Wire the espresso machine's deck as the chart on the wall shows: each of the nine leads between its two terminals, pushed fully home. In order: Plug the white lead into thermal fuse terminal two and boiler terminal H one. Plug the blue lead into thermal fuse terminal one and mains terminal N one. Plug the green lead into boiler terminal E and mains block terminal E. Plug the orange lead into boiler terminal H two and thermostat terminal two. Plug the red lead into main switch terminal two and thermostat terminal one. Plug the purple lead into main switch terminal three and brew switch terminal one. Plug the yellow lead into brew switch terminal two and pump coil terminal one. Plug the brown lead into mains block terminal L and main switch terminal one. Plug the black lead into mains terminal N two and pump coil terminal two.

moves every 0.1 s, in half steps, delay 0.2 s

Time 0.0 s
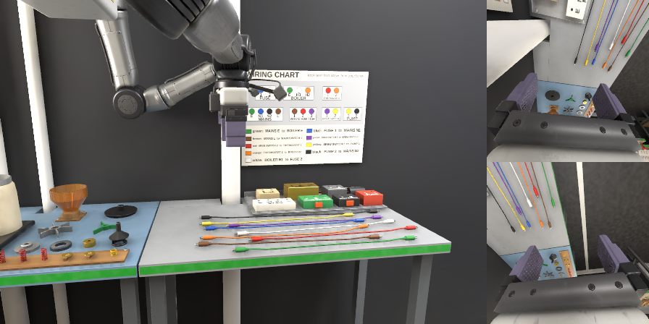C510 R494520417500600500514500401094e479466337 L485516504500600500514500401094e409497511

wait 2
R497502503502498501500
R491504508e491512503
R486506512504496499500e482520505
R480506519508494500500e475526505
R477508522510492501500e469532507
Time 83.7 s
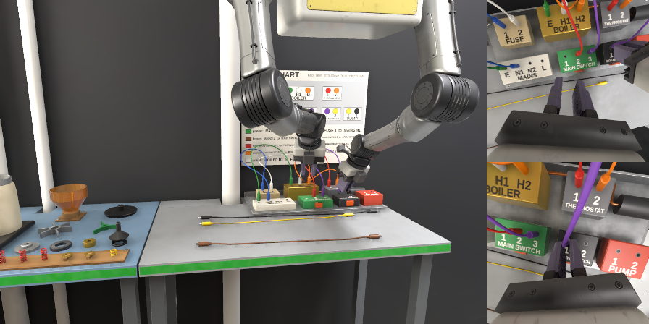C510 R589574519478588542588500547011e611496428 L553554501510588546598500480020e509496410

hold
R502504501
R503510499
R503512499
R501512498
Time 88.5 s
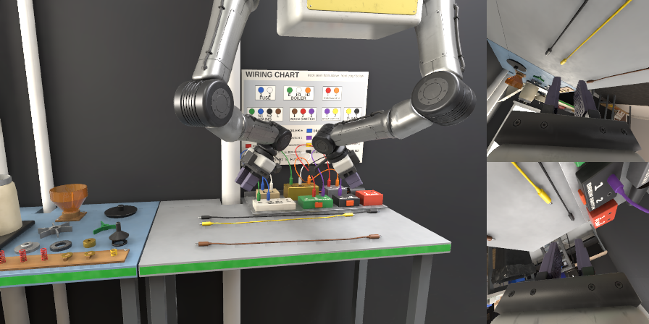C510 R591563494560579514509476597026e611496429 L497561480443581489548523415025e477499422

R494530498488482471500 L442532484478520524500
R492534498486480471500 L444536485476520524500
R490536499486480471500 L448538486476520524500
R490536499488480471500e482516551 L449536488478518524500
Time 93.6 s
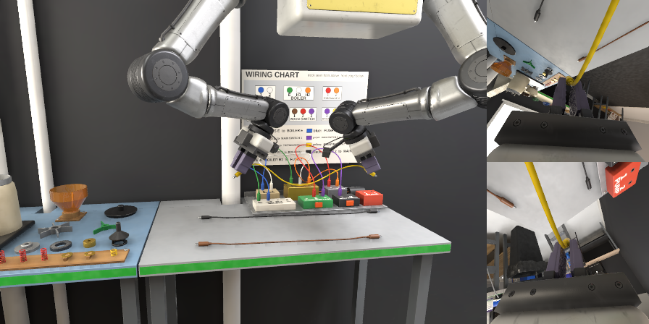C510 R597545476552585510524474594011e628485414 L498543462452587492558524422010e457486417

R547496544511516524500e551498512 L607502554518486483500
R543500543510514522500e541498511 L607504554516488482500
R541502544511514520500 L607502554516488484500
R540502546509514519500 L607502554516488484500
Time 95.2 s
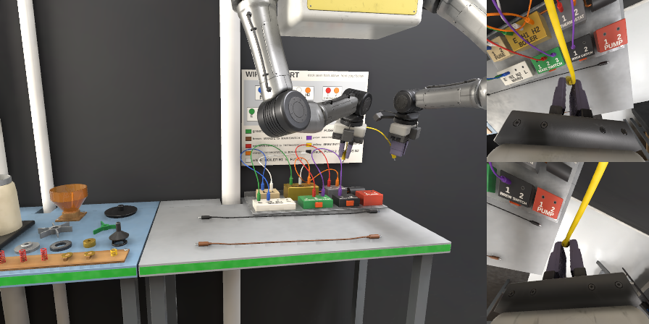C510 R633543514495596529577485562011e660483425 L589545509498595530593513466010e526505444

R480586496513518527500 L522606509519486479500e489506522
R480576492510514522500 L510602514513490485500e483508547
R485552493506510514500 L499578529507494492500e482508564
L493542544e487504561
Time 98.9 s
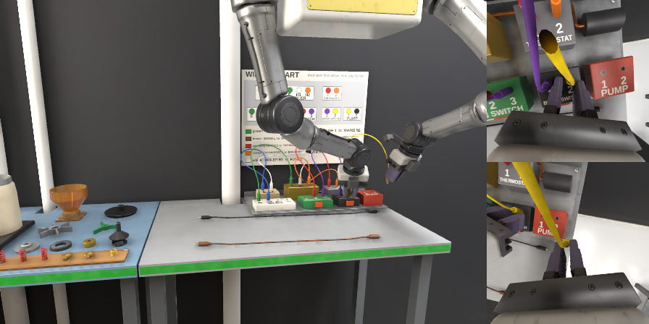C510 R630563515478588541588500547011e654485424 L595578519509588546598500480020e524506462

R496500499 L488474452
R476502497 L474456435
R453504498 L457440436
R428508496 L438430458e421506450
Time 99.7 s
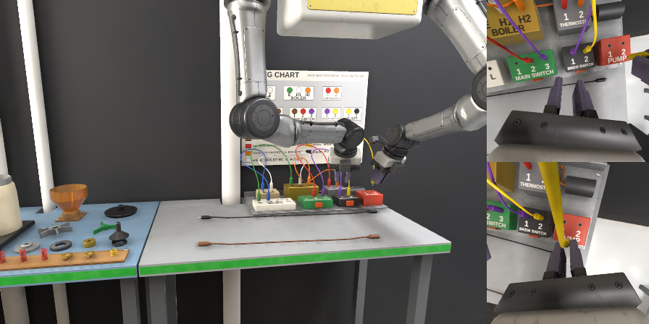C510 R613567515478588541588500547011e640491424 L579558505509588546598500480020e503508446

R494514538
R496502526
hold
L500500500
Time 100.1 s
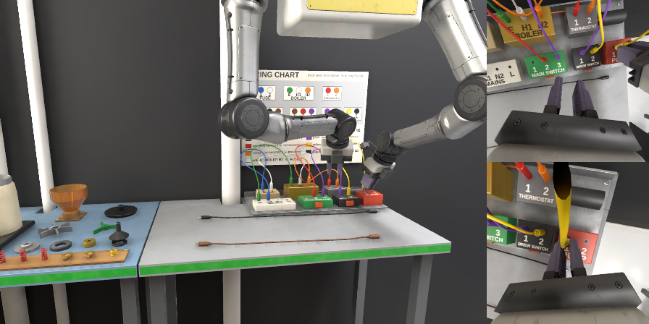C510 R611571522478588541588500547011e638495430 L576554504509588546598500480020e499508445

hold
hold
hold
hold
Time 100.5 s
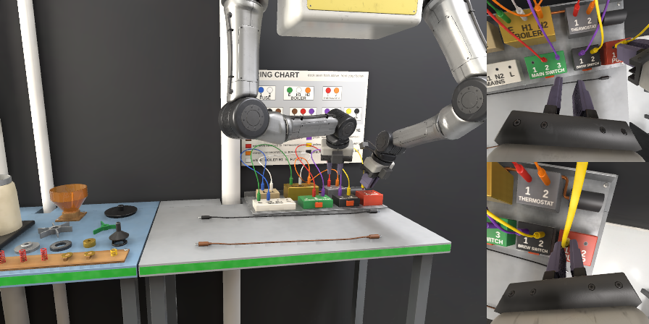C510 R611571522478588541588500547011e638495431 L576554505509588546598500480020e500508445

hold
hold
hold
hold
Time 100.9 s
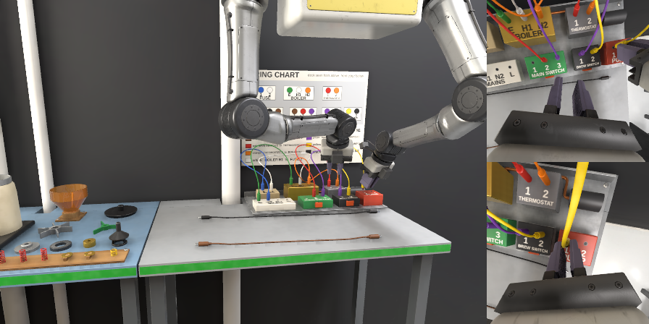C510 R611571522478588541588500547011e638495431 L576554505509588546598500480020e500508445

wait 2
R500506500
R503512499
R501514498
R501512498
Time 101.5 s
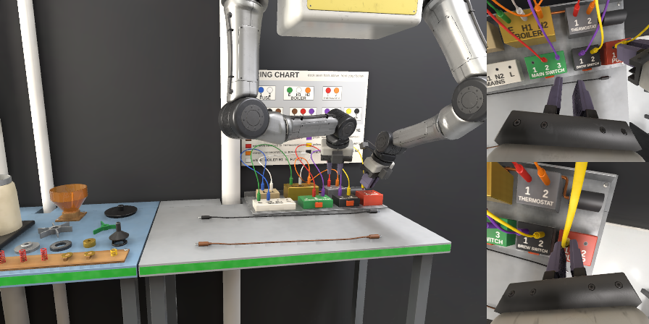C510 R611571522478588541588500547011e638495431 L576554504509588546598500480020e500508445

R501514496
R502518494
R500518494
R500520492
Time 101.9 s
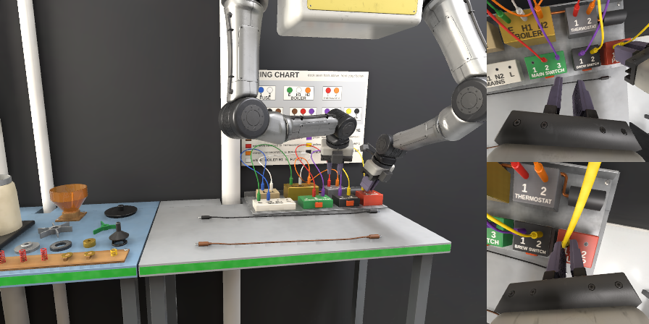C510 R611574522478588542588500547011e638496431 L576554505509588546598500480020e500508445

R500516494
hold
hold
hold
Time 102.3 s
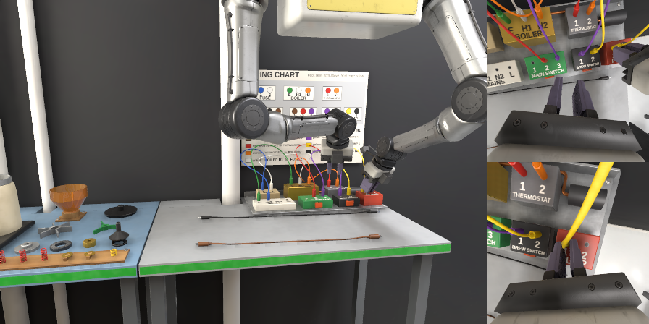C510 R611575522477587543588499547011e638496432 L576554505509588546598500480020e500508445

hold
R501508496
R501504498496500499510
R501502498
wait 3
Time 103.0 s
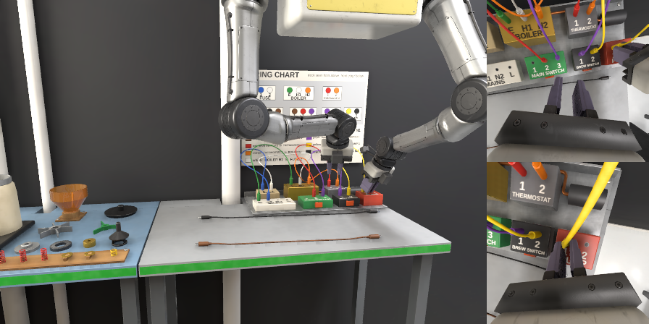C510 R611575522478588542588500547011e638496432 L576554505509588546598500480020e500508445

hold
R501498496
R511488478e507486479
R523478455e517472459 L497502497500502500505
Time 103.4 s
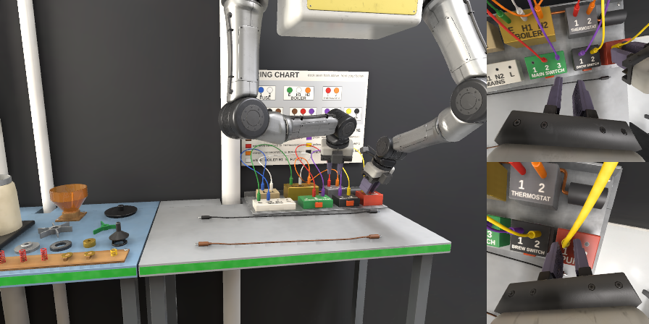C510 R611575522478588542588500547021e638496432 L576554505509588546598500480020e500508445

R526470429495496494500e518458441 L484508484494506506500
R523472419493492489500e515454438 L472512475490508512500
R511482445497494491500e533466468 L475510480491506508500
Re557482505 L490504491
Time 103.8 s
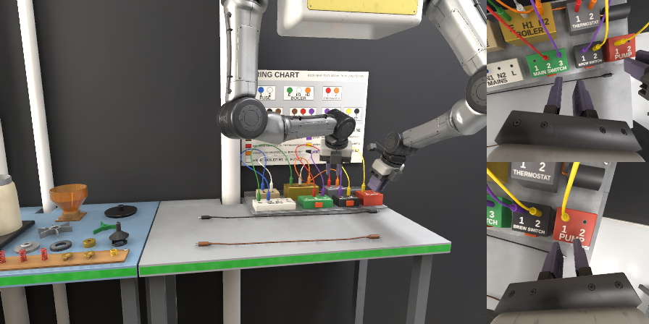C510 R616570511480590539587498549021e640491424 L574555503508590543597502477020e498508445

Re569492528
Re569494534
Re566492535
Re563492539
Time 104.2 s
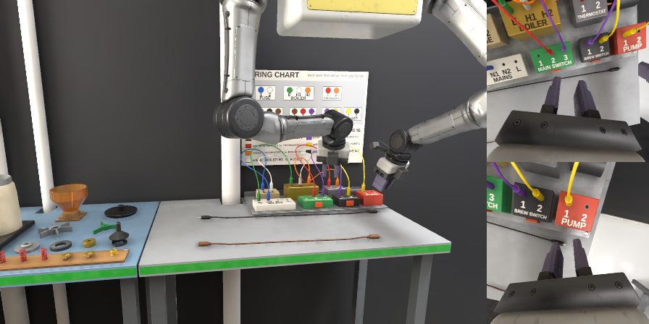C510 R617569506482590538586496551021e650486422 L572556501507591541597504475025e496508444

R497500495496498499505e551492537 L493502496499502504500
R489504474492492487500e520498517 L470510474490510512500
R478506456486484477500e487504494 L443518453481516521500
R471508445484482472500e469508484 L427522444477520526500
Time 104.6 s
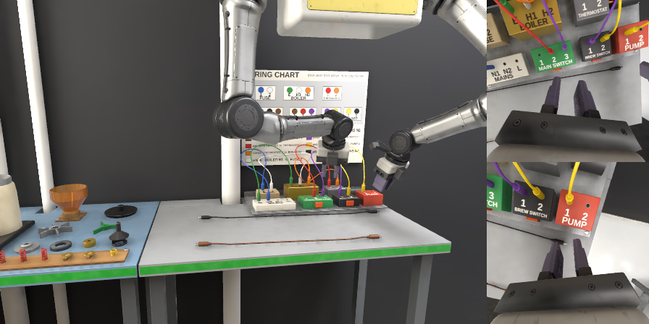C510 R616569504484592536585494553021e663484430 L570557499505592538596506473025e494507444

R477504447484482470500e467510484 L427518444477520526500
R480500450484480470500e467510485 L429514444478520524500
R480498450482480469500e468510488 L426512443476520524500
R479496452482482469500 L422510446475520526500
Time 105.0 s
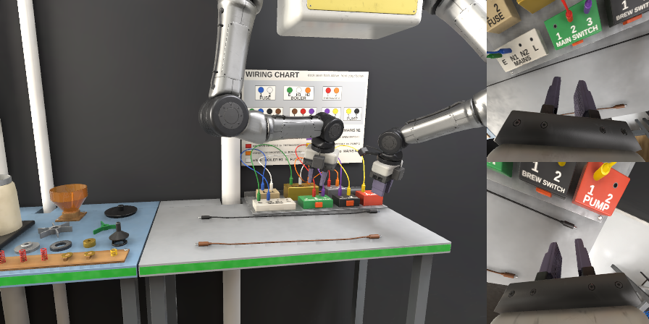C510 R612570494498597525576485563026e658485428 L556560488493597525590517459025e487506442

R481492454484482470500 L423508451477520526500
R483488455484482470500 L423504451477520526500
R483486455484482470500 L421500450477518526500
R481484459482482469500 L421496452477518526500e456484499
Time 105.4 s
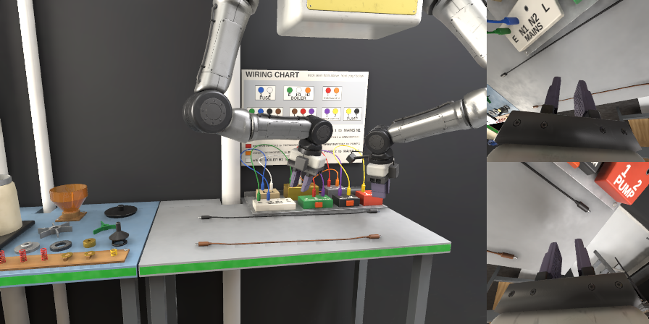C510 R607569484517597514562478575026e652487425 L540562477478597510578524443025e478504440

R483482461482482469500 L422496455477520526500
R483480461484482470500 L419494458477520526500
R483482461484482470500 L421494457476520524500
R482486463484482470500 L421498457476520524500
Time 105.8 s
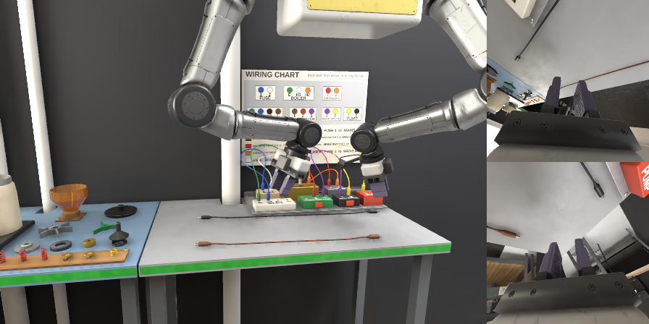C510 R604565475537593506546476585026e645489424 L523561467461592499564527428025e468500439

R484492466484482470500 L423504459477520526500
R484500464484482470500 L423510459477520526500
R485508462482482469500e452510500 L425514458477520526500
R482516463482482469500e449510503 L425520458477518526500
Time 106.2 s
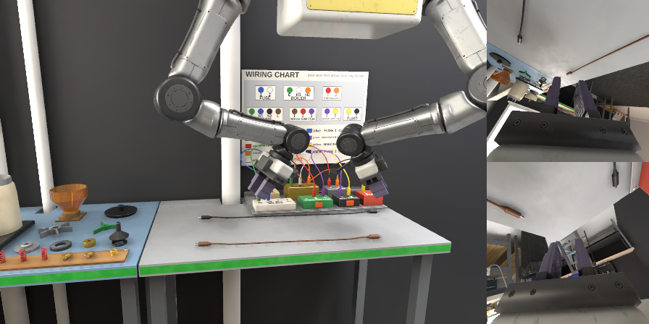C510 R600563466558581502527478594026e635492424 L505562457442581490546523414025e459496438

R480522462484482470500 L427526458477518526500
R482530463484482470500 L429532459478520524500
R482536463484482472500 L433536460478520524500
R479538466484482472500 L432538462478520524500e501504509
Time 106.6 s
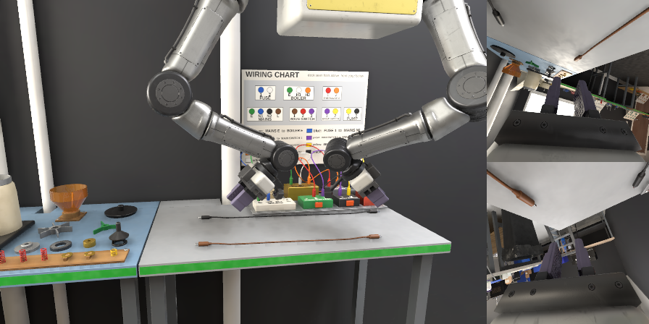C510 R596566459573569502511485598026e627493425 L491566449428568487531516406025e456494438

R477536468484482472500 L438536464478518524500
R479530474487484475500 L448530471481516521500
R483522480489490482500e446506519 L463524478485512514500
R492512491493494489500e466500508 L480514490491508508500
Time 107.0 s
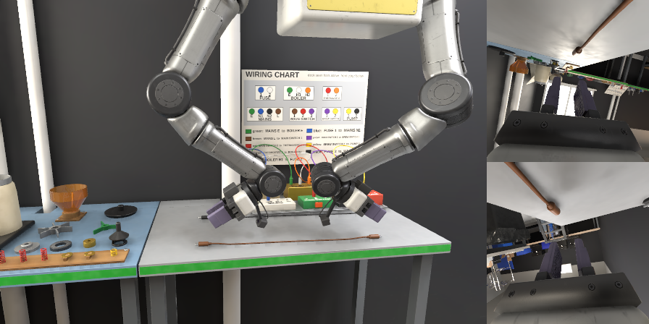C510 R591575452586551506495497600026e611498432 L476574441414550489514504401025e457495439

R497504497
hold
hold
hold
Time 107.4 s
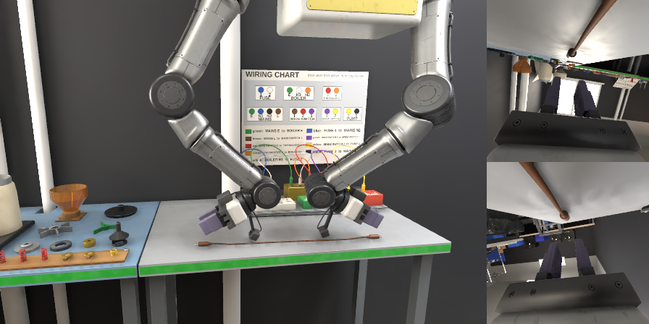C510 R590576450588547507492500600026e607498433 L473576439412547491511500401025e458495439

hold
Re506504506
Re515510519
Re521516527
Re520516529
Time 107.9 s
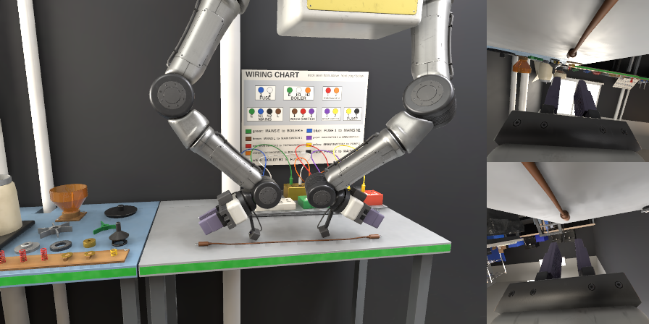C510 R590576450588547507492500600026e607498433 L473576439412547490511500401025e457495439

R499508502500500500491e510514528 L502506501500500500491
R501530504500498500500e485508527 L503528505
R502548507 L502548507500502500500
R500546506499498502500 L505548506
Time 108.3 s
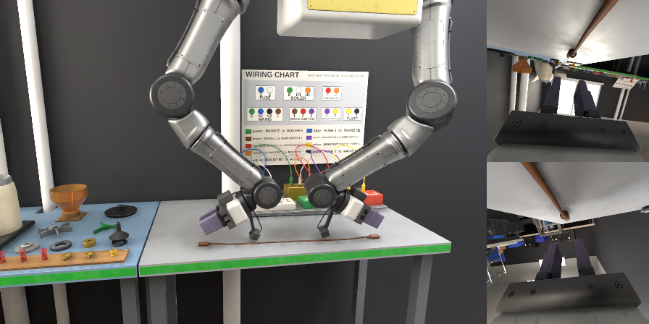C510 R590577451588547508491500600026e609502440 L473577439412547490511500401025e459496439

R499534504 L503534503
R500518500 L502516501
R498506499500500500500
hold
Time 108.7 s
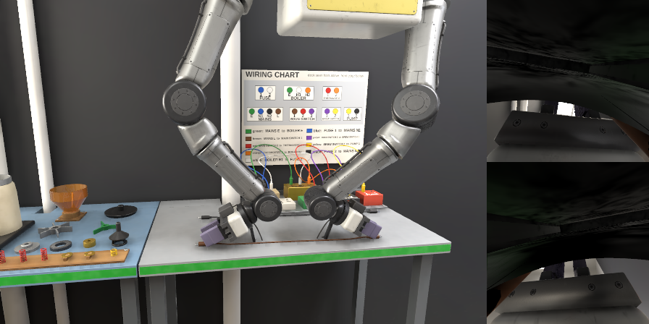C510 R591585452588547509490500599017e604502444 L474585440412547491510500400025e465499441

R500500500500500500483 L498500499500500500483
hold
L500500500
hold
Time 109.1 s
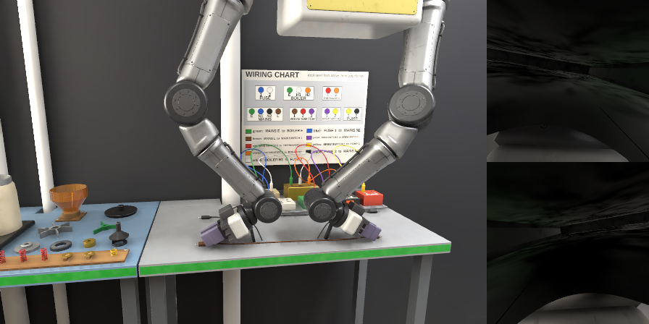C510 R590586451588547509490500599017e603502445 L474586440412547491510500401011e465499441

hold
hold
hold
hold
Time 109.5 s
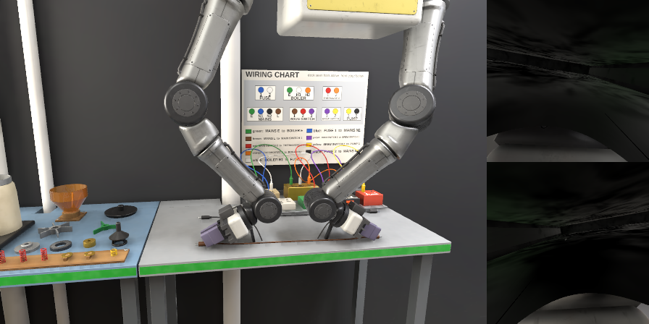C510 R591586451588547509490500600011e603502445 L474586440412547491510500401010e465499441

R496476499503502503500e523494474 L505476497503498497500
R495452496505504510500e547488450 L509450497507494492500
R499438489509510518500e562476429 L511434491514488483500
R505434489514516523500e560464416 L511432491519482479500
R507428492514518528500e550452407 L513428493522480476500
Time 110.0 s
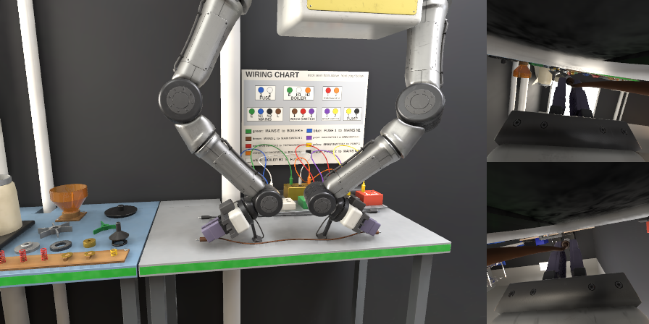C510 R590581451586550508492498600011e608501440 L475581440414550491512502401010e460497439

R504426493514518528500e536442406 L516426495524480476500
R501426496516518528500e522436410 L518426497524480476500
R501428498516518528500e521440425 L519426500522480476500
R497426501516518528500 L520424504523480474500
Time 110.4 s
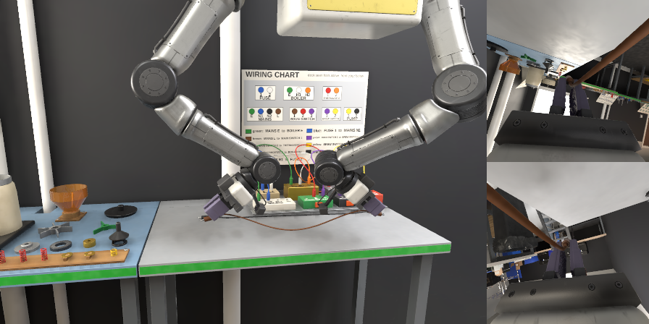C510 R591565449574567503508487599011e620489417 L478564438427567489529515405010e445485433

R496428505517518526500 L524426510523480474500
R494434513516518528500 L531436520522478476500
R490442524516518530500 L540446533524478476500
R490456539516518530500e532494499 L552462550525480474500
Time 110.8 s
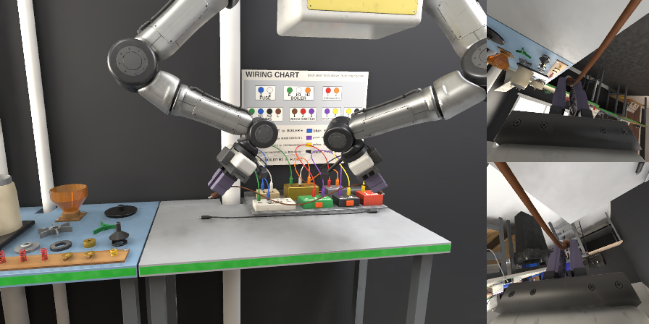C510 R590550450559580503524479595011e626479407 L483548440442581491545523414010e437476430

R488470553516518528500e526508510 L559476565525480474500
R487486569516518528500 L569490580523480474500
R484496577516518528500 L573498588522480476500e534542525
R483500583516518528500 L576502593522480476500e539546531
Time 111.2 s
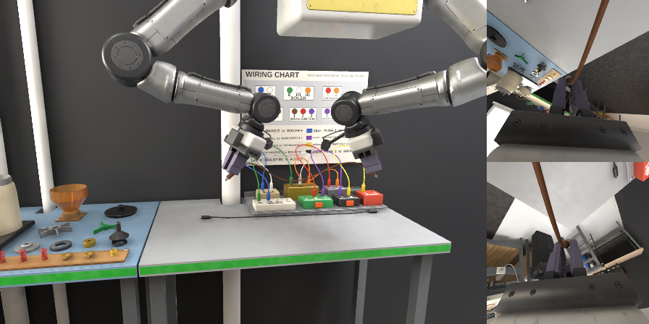C510 R588542457543590506539476589011e630478407 L492542449457590497560527425010e437476430

R484500585514516528500 L575502595522482476500
R484500585514516528500 L573498594522482476500
R484498585514516528500 L573496596522482476500
R486494586514516528500 L571494595522482476500
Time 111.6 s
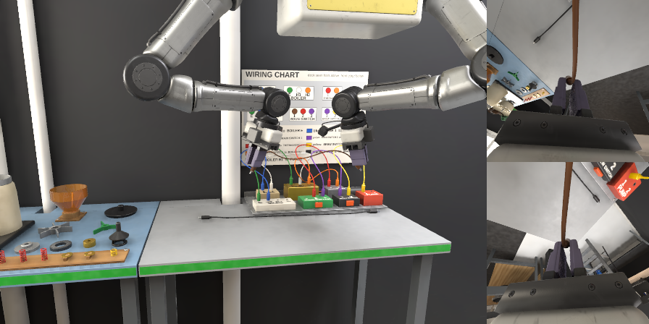C510 R584542477523596512557476579011e629485413 L510542471475596509576525441010e447488437

R486494586513516527500 L570496597522480476500
R485498583514516528500 L566508590522480476500
R484504579514518528500 L562526578522480476500
R482524564514518528500 L555554559523482474500e533518508
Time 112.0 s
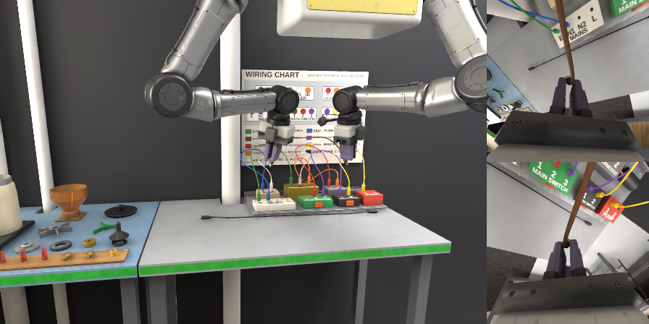C510 R582541492508598519569481570011e627490419 L523541488488597520587520454010e456495442

R477546545516518528500 L544578539523482474500e527512494
R474570521516518530500 L534598519522482476500e525508481
R474584504516518530500 L525606506519482479500e529508475
R478580495513516525500 L517602507516488484500e529510488
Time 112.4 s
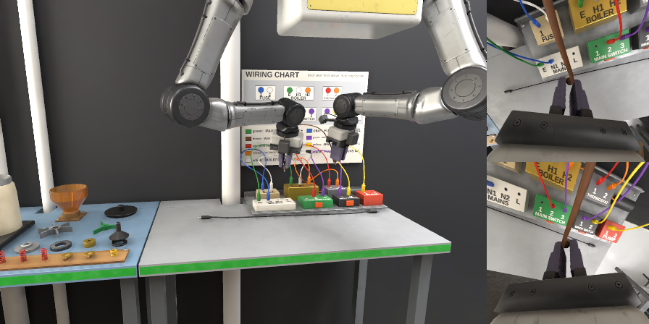C510 R577547507489594531582490557011e626494425 L536553503503593537596508472010e466500443

R483566493511512520500 L505592516510494488500
R489538495 L496558532504498495500
L493526542
L494506532
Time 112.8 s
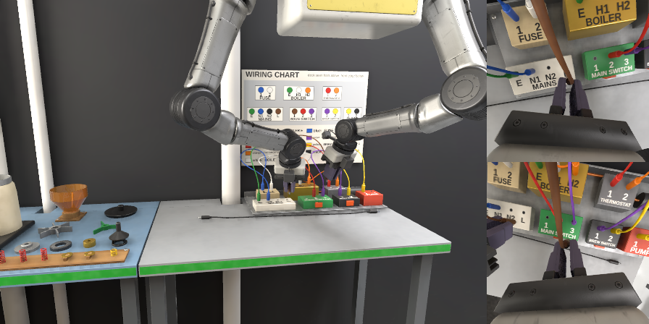C510 R573561507479589540588499548011e625493424 L539572505509588546598501479010e471502442

R501500498500500500500 L496502511500500500500
hold
hold
hold
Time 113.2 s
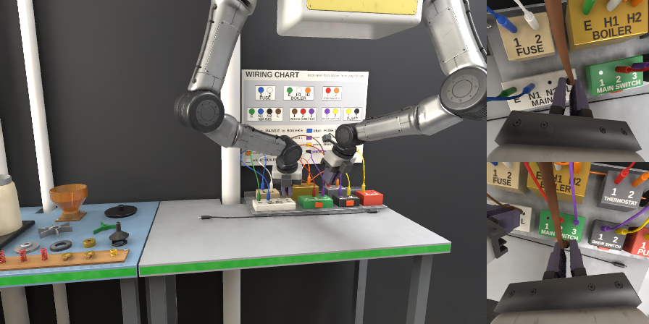C510 R572563507478588541588500548011e625493424 L538575511510588546598500480010e472503446

hold
R500500500
hold
hold
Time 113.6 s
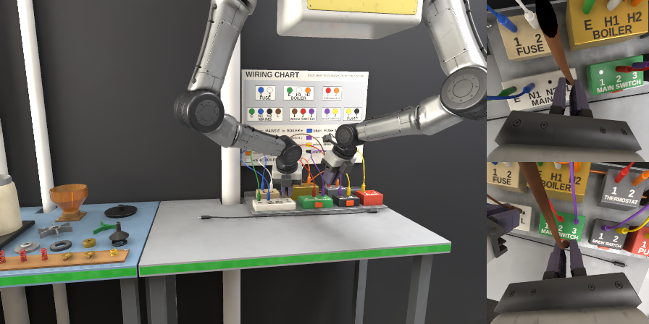C510 R572563507478588541588500548011e625493424 L538575511510588546598500480010e472503446

hold
hold
L500502500
L499506497
L499510497
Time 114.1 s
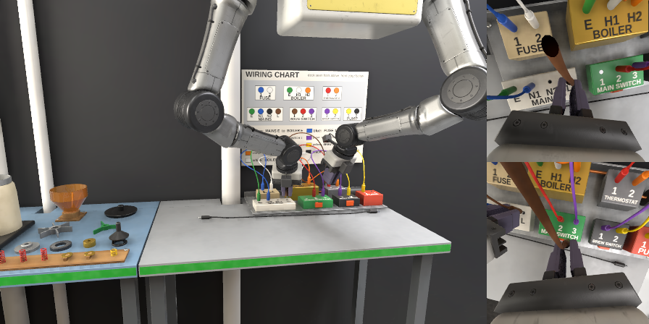C510 R572563507478588541588500548011e625493424 L538575511510588546598500480010e472503446

L499514497
L499514497
L499516496
L499518496
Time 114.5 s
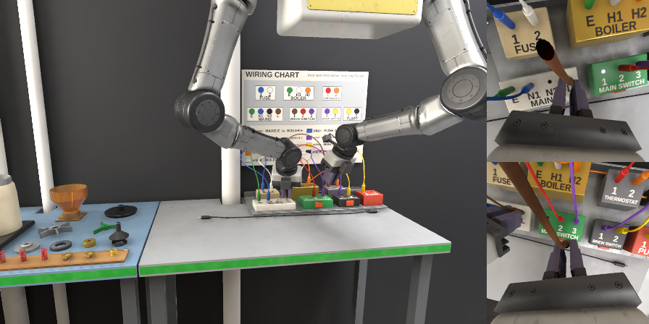C510 R572563507478588541588500548011e625493424 L538577511510588547598500480010e472503446

L499518496
L499518496
hold
hold
